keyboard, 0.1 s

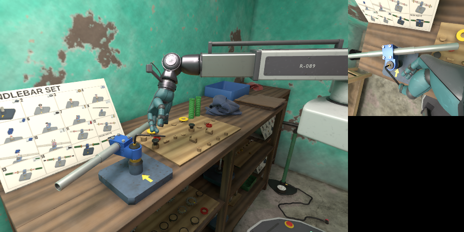R -50 268 606, 11 48 -87, -49 79 37, 20, tips 15 29 122, 24 65 123, 7 65 122, -9 31 79, -18 32 70. Base. Camera 433, 1 36 93, 100 -2 0

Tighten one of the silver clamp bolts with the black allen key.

> a1 r1 s1 i3 l1 x2 thumb 0 2 0 index 0 -2 0 middle 0 0 1
